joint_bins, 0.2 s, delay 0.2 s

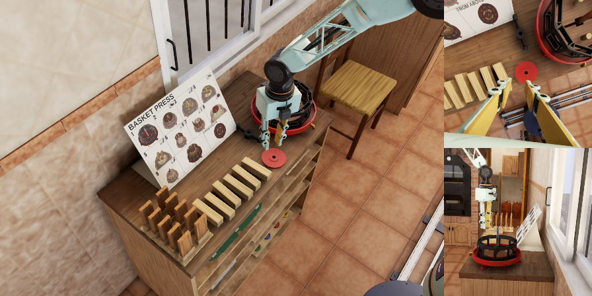R joints -3 41 103 -1 36 32, 802 44 1009, 0 -1 -100, -48 -88 1, 38. Torso joints 216. Camera 375 819 2051, 41 -47 -78, -77 -64 -1

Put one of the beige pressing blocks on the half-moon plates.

123 134 130 127 120 95 59 128
